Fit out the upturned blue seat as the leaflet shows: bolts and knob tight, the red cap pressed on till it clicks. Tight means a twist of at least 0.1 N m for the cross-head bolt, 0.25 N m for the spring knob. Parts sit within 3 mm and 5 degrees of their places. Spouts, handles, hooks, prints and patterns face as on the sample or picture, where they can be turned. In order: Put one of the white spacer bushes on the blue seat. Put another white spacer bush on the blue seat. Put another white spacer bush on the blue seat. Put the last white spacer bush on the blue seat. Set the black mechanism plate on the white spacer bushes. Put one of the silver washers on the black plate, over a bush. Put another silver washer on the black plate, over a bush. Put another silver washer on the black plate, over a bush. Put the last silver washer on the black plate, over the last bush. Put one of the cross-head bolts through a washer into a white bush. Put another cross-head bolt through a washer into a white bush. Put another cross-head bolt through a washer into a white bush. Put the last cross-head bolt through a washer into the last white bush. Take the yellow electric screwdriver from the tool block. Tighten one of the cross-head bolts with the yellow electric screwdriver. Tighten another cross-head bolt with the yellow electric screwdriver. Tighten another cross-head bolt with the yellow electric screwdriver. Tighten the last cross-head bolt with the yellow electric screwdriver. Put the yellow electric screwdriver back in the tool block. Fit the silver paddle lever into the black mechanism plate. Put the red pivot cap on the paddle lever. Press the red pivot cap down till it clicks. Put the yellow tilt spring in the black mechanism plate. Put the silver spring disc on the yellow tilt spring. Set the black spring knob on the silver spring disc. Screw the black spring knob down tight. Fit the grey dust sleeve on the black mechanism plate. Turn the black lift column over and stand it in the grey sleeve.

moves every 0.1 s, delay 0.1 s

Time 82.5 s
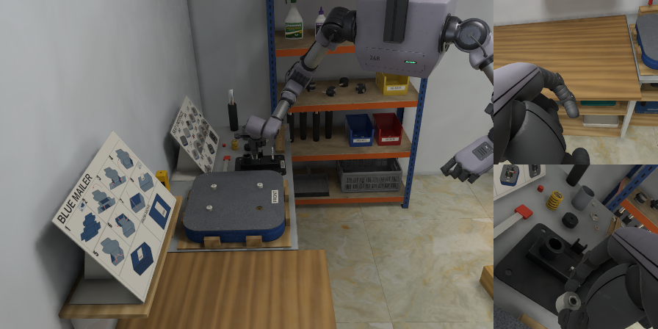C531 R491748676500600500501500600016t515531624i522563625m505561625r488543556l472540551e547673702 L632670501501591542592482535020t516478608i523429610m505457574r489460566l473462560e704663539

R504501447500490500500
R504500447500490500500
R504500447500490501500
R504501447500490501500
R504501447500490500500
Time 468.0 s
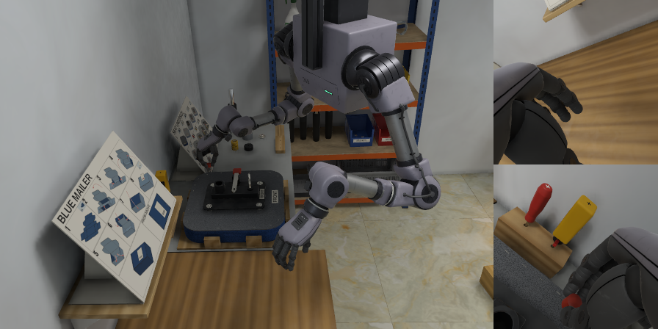C531 R446730632500600500400500492009t514534624i521558625m505558625r488543556l472540551e543687670 L516706470500600500589500545060t515491625i524415626m505415625r486415622l464415610e609687506

R521501488500482500500
R522500488500481500500
R522500487499482500500
R522500488499482499500
R522501488500482499500
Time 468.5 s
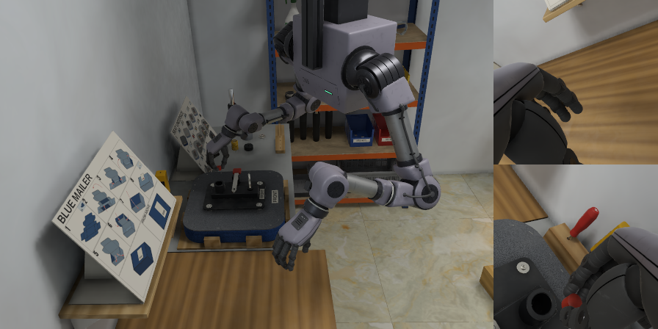C531 R457730625499600500408499460009t514534624i521558625m505558625r488543556l472540551e551684672 L516706469500600500589500545060t515491625i524415626m505415625r486415622l464415610e609687506

R521503488500482500500
R521508488500483500500
R516517491500486500500
R511524494499491499500
R506522497499495499500
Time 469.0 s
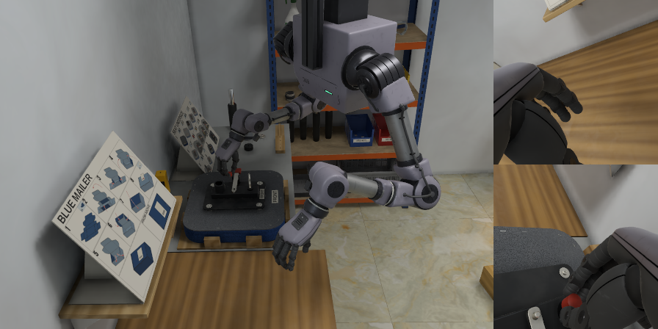C531 R467734619499600501423500436009t514534624i521558625m505558625r488543556l472540551e557683671 L516706469500600500589500545060t515491625i524415626m505415625r486415622l464415610e609687506

R502515499
R500508500500500500500
hold
Rt503515495
hold
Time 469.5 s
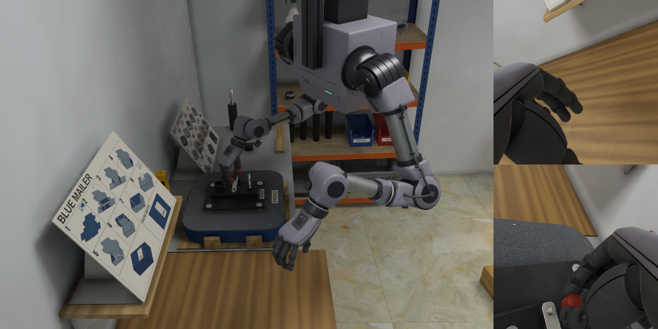C531 R468741618500600500426500433009t514534624i521558625m505558625r488543556l472540551e558683668 L516706469500600500589500545060t515491625i524415626m505415625r486415622l464415610e609687506

hold
hold
hold
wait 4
R499500501
hold
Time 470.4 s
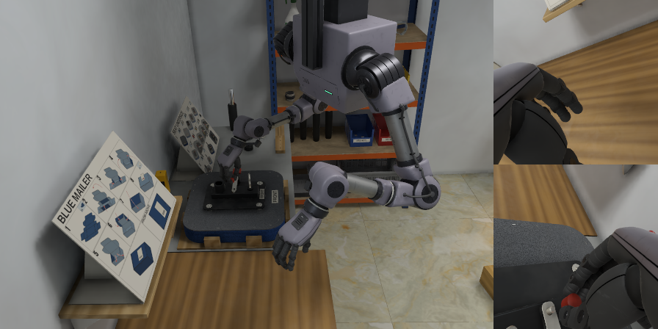C531 R468741618500600500426500433009t516534624i521558625m505557625r488543556l472540551e558683668 L516706469500600500589500545060t515491625i524415626m505415625r486415622l464415610e609687506

hold
hold
R501504499500500499500
R502507498499500497500
R502510497499500496500t500515495m500493497
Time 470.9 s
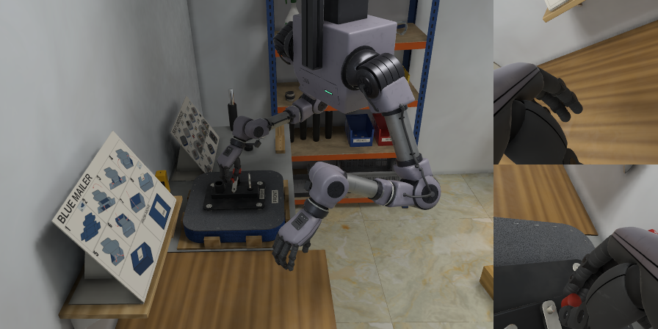C531 R468742618501600500426501433009t516534624i521558625m505557625r488543556l472540551e558684669 L516706469500600500589500545060t515491625i524415626m505415625r486415622l464415610e609687506

R502511498499500496500
R502509498
R501506500
R500503500
hold
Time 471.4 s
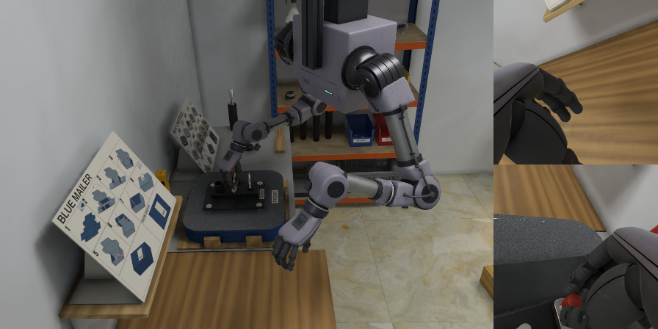C531 R469747618506600498426503433009t514534624i521558625m505558625r488543556l472540551e557685667 L516706469500600500589500545060t515491625i524415626m505415625r486415622l464415610e609687506

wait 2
R500501500
R500502500
R500503500
R500503500
R500503500
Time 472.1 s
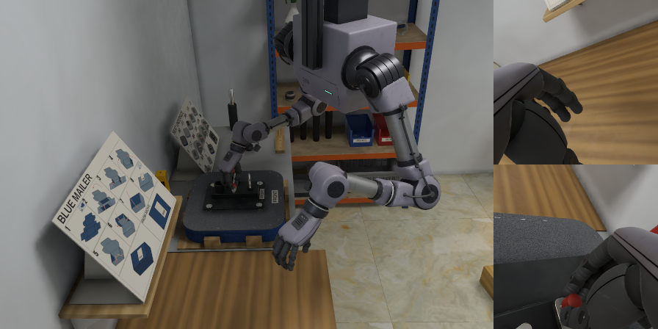C531 R469747618505600498426503433009t514534624i521558625m505558625r488543556l472540551e557685667 L516706469500600500589500545060t515491625i524415626m505415625r486415622l464415610e609687506

R500503500
R501503500
R500502500
R500502500
R500502500
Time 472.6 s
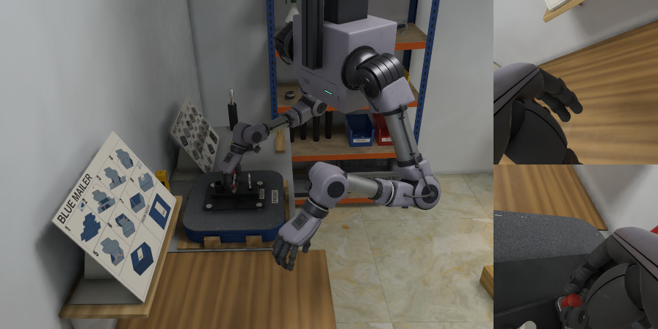C531 R469749617505600498426503433009t514534624i521558625m505558625r488543556l472540551e557685666 L516706469500600500589500545060t515491625i524415626m505415625r486415622l464415610e609687506

hold
hold
hold
Rt501508498i500496499m500496499
Rt499500500i500499500m500499500
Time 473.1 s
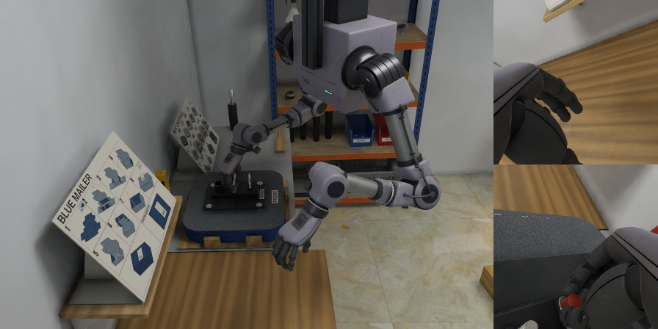C531 R469749617505600498426503433009t514534624i521558625m505558625r488543556l472540551e557685666 L516706469500600500589500545060t515491625i524415626m505415625r486415622l464415610e609687506

Rt500499500i500501500m500501500
hold
Rt500500499i500501499m500501499
Rt500499500i500501500m500501500
Rt500495500i501505500m500505500
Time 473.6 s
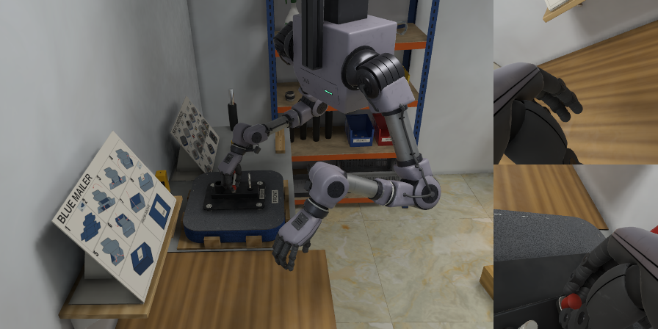C531 R469749617505600498426503433013t514532624i522560625m505560625r488543556l472540551e557685666 L516706469500600500589500545060t515491625i524415626m505415625r486415622l464415610e609687506

Rt500494500i501508500m500508500r500498504l500499504
Rt501496500i501506500m500506500r500499505
Rt501499500i500503500r500499505l500499505
Rr500499505l500499504
Rr500499504l500499504
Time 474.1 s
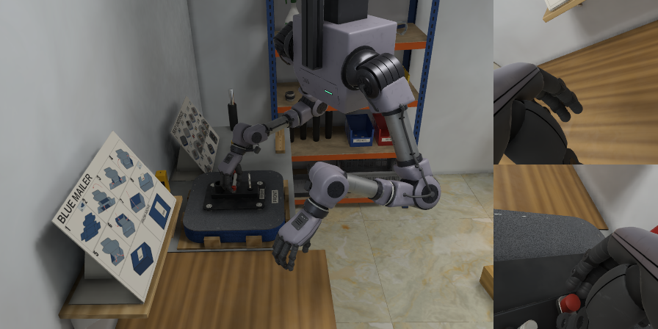C531 R469749617505600498426503433025t515527624i522567625m505567625r488542561l473539556e557685666 L516706469500600500589500545060t515491625i524415626m505415625r486415622l464415610e609687506

R500499500r500499504
R500496500
R500490500
R500484500
R500483501
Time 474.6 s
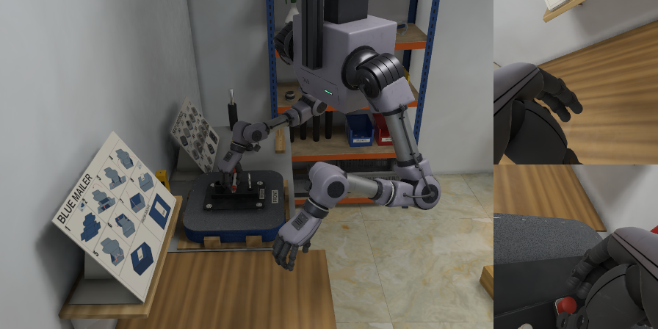C531 R469746617505600498426503433025t515527624i522567625m505567625r489541566l473538559e557685667 L516706469500600500589500545060t515491625i524415626m505415625r486415622l464415610e609687506

R500485500
R500490500
hold
hold
hold
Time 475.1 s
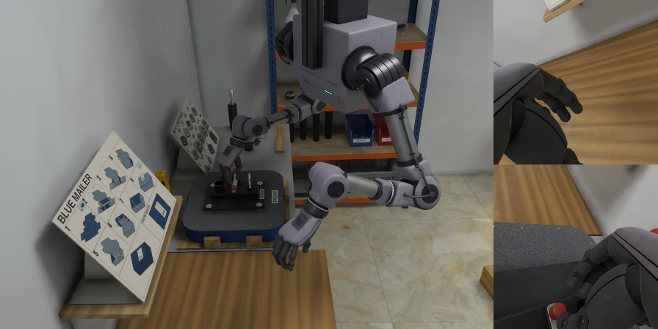C531 R469741618505600498426503433025t515527624i522567625m505567625r489541566l473538559e557684669 L516706469500600500589500545060t515491625i524415626m505415625r486415622l464415610e609687506

Rt504502501i500504501
Rt527515497i502523501m500513504r500499507l500500502
Rt546533485i505550492m500540504r500506532l501499514
Rt546550469i506561480m500569489r497546553l496522540
Rt520557458i505548476m500564479r492598528l487565537
Rt496546464i503525482r492591503l483581511
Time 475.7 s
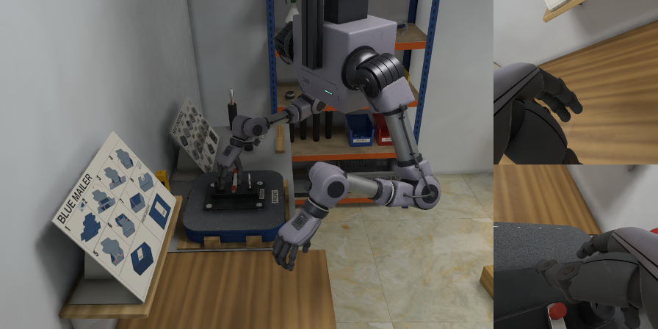C531 R469741618505600498426503433042t568566604i528624614m505622625r488563614l472545590e557684669 L516706469500600500589500545060t515491625i524415626m505415625r486415622l464415610e609687506

Ri501509491l487559489
Rt494507494i500499501m500503498r499513491
Rt497494506i497477518m500479513r501494504l499503497
Rt493479512i494445527m500432514r504457516l505479512
Rt482466511i492423520m500405481r508415497l512443510
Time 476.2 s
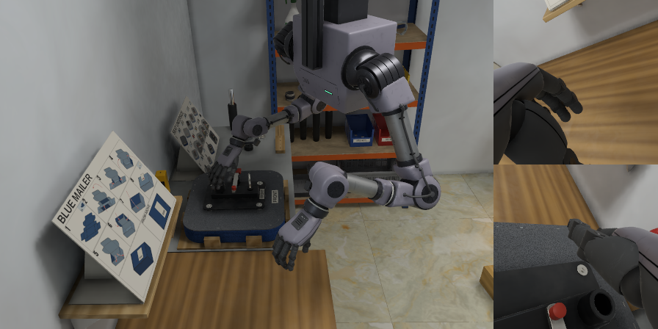C531 R469741618505600498426503433024t560599578i529633607m505642613r481636606l457617590e557684669 L516706469500600500589500545060t515491625i524415626m505415625r486415622l464415610e609687506

Rt470457502i494436506m500424453r507416461l515425479
Rt471463495m500466454r504448451l511445458
Rt480476495
Rt491491496i500496499m500499493l500497483
Rt496496497i500496499r500500494l500500495
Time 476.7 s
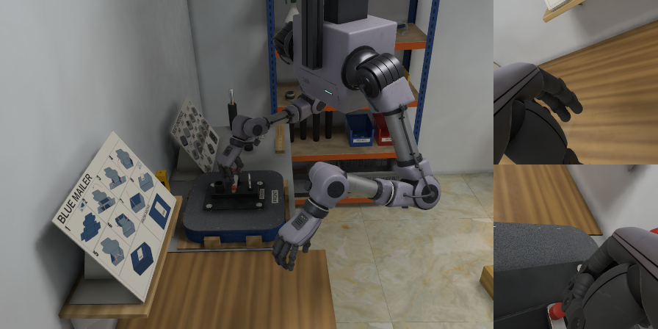C531 R469741618505600498426503433000t524547583i521552626m505544576r489539572l473538562e557684669 L516706469500600500589500545060t515491625i524415626m505415625r486415622l464415610e609687506

R499500500500500501500i500496499r500501495
R498501501501500502500i500496499
R498503502501500503500t499499499
R498505502501500504500
R499506501501500503500
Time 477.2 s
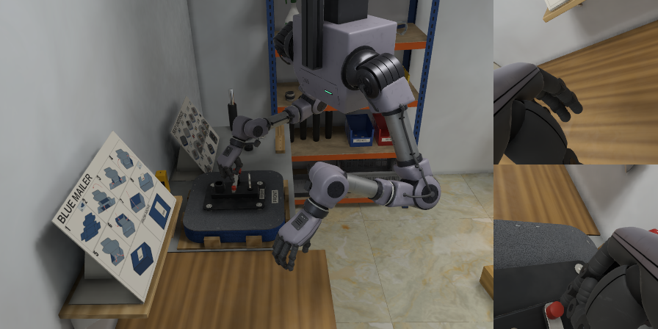C531 R468742618503600499426502433000t521544581i520547625m505543575r489540566l473538560e557684669 L516706469500600500589500545060t515491625i524415626m505415625r486415622l464415610e609687506

R500506500
R499505500
hold
hold
hold
R501502500
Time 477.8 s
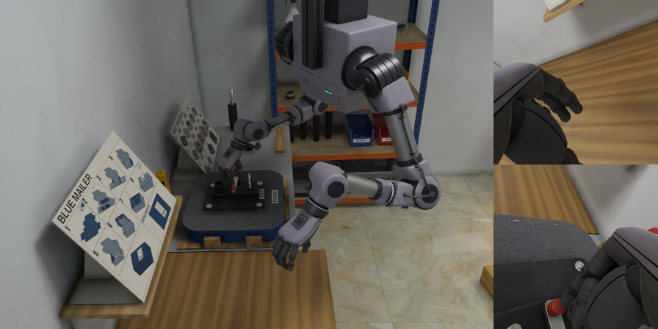C531 R468744618500600500426500433000t521544580i520547624m505543575r489540566l473538560e558684667 L516706469500600500589500545060t515491625i524415626m505415625r486415622l464415610e609687506

R501504500
R501505500
R500504500
R500504500
R501505501
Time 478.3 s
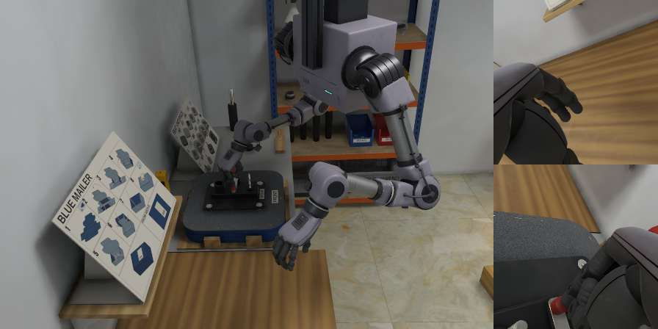C531 R468746618500600500426500433000t521544580i520547624m505543575r489540566l473538560e558684666 L516706469500600500589500545060t515491625i524415626m505415625r486415622l464415610e609687506

R502506502
R503508503i500502501
R504510503
R505511504
R506513505
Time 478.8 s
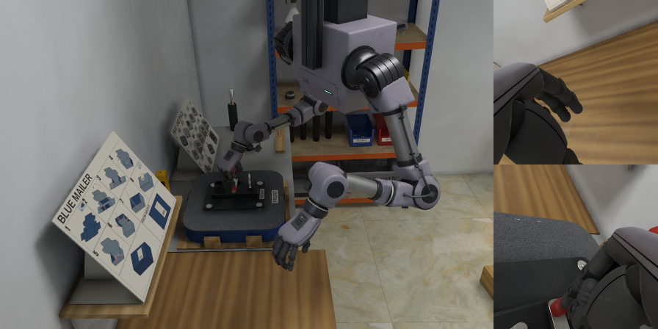C531 R468746618499600499426499433000t521544580i520544623m505543575r489540566l473538560e559684666 L516706469500600500589500545060t515491625i524415626m505415625r486415622l464415610e609687506

R506514505
hold
hold
R506508505i500504502
R505502504
R502493503i500505502
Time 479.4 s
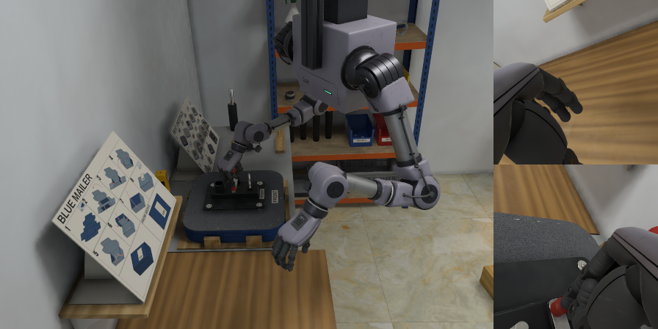C531 R468747618499600498426498433000t521544580i520545624m505543575r489540566l473538560e559684667 L516706469500600500589500545060t515491625i524415626m505415625r486415622l464415610e609687506

R498483504501501500500i500502501
R489481515500504501500i500499500
R483487528500507500500i500497499
R479493538500509500500
R478498540500510500500
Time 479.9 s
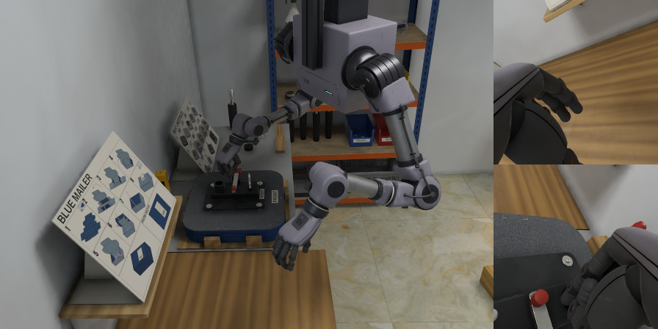C531 R465740625500600500422500438000t521544580i520548625m505543575r489540566l473538560e554679678 L516706469500600500589500545060t515491625i524415626m505415625r486415622l464415610e609687506

R477500542500510500500
R477500542501510500500
R478500542501510500500
R479501540500510501500
R480500539500510501500
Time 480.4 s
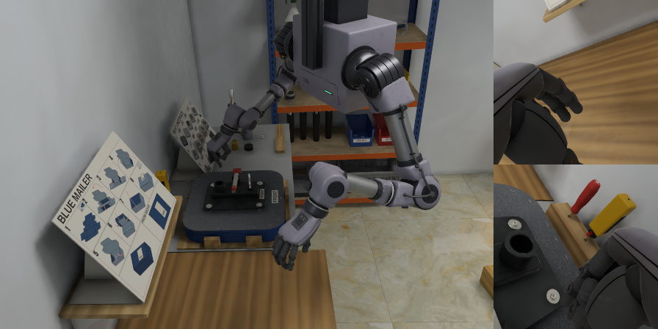C531 R454739645500600500413500451000t521544580i520547624m505543575r489540566l473538560e538661701 L516706470500600501589500545060t515491625i524415626m505415625r486415622l464415610e609687506

R482500533500509500500
R486501526500507500500
R489501520500505500500
R495500512
R498500504
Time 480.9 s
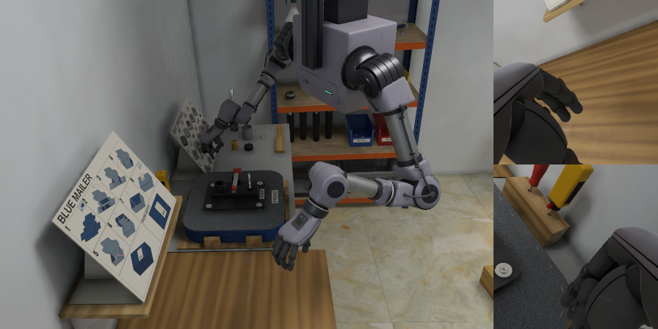C531 R445740664500600500406500466000t521544580i520547624m505543575r489540566l473538560e527648709 L516706469500600501589500545060t515491625i524415626m505415625r486415622l464415610e609687506

hold
hold
hold
Rt500501507i501509503m500500504
Rt498493528i502524505m500503520
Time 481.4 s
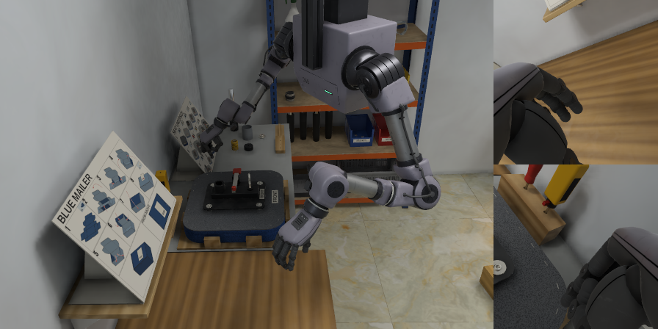C531 R445740665500600500406500466000t521544580i520547624m505543575r489540566l473538560e526647710 L516706469500600500589500545060t515491625i524415626m505415625r486415622l464415610e609687506

Rt496469542i504543503m500523541
Rt495446534i505549498m500555544
Rt496452516m500552529
Rt499474502m500536509
Rt499490498i501508498m500517500
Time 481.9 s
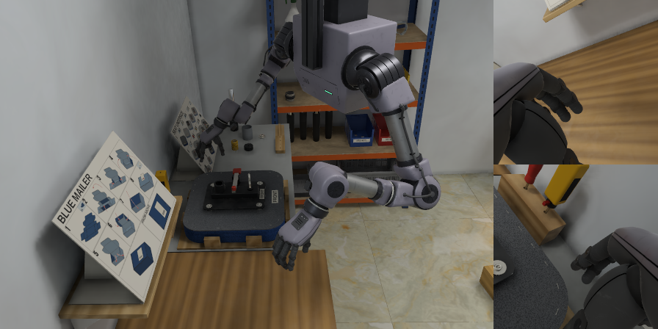C531 R445740665500600500406500466089t515494625i525601626m505594626r489540566l473538560e526648710 L516706469500600500589500545060t515491625i524415626m505415625r486415622l464415610e609687506

Rm500509499
hold
Rm500502500 B497499500
B489495500
B477491500
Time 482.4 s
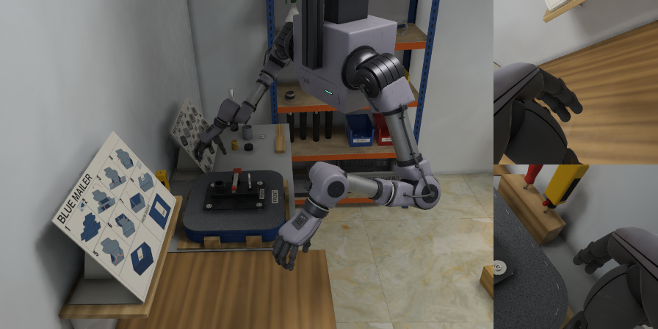C531 R445740666500600500406500466096t515488623i526606624m505606625r489540566l473538560e526648710 L516705470500600500589500545060t515491625i524415626m505415625r486415622l464415610e609687506

B465486499
B454482499
B447480500
B443478500
B441477500
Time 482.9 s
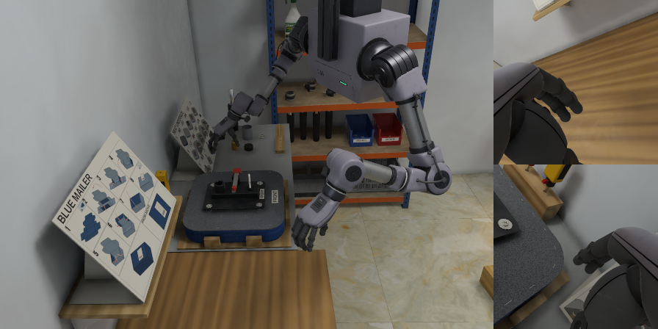C531 R459740682500600500406500466096t515488623i526606624m505606625r489540566l473538560e541647726 L530706486500600501589500545060t515491625i524415626m505415625r486415622l464415610e623687522

B441477499
B444479499
B451481500
B460485500
B471489500
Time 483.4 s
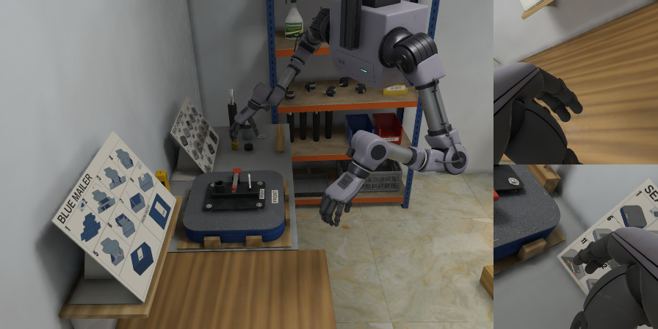C531 R481740706500600500406500467096t515488623i526606624m505606625r489540566l473538560e563647750 L552706510500600500589500545060t515491625i524415626m505415625r486415622l464415610e645687546

B483493500
hold
hold
hold
hold
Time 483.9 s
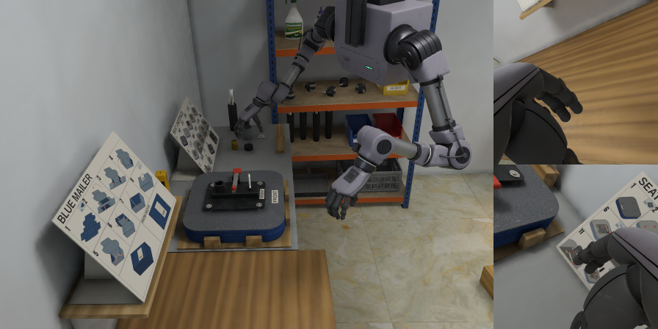C531 R487740712500600500406500467096t515488623i526606624m505606625r489540566l473538560e569648757 L558706516500600500589500545060t515491625i524415626m505415625r486415622l464415610e651687553

hold
hold
hold
hold
R496500509500502500500t500506501i500495501m500499500
R491500518500504500500t500509501i499492501m500495500
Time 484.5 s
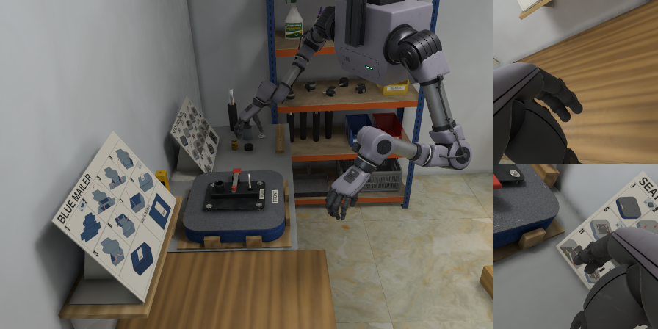C531 R487740713500600500406500467096t515488623i526606624m505606625r489540566l473538560e568648757 L558706516500600500589500545060t515491625i524415626m505415625r486415622l464415610e651687553

R486500528500507500500t500511501i499490501m500492500
R483500533500508500500t500511500i499490500m500490500
R481501537500509500500t500511500i499490500m500489500
R480503540500510500500t500511500i499489500m500489500
R479508540501510501500t500507500i500495500m500489500
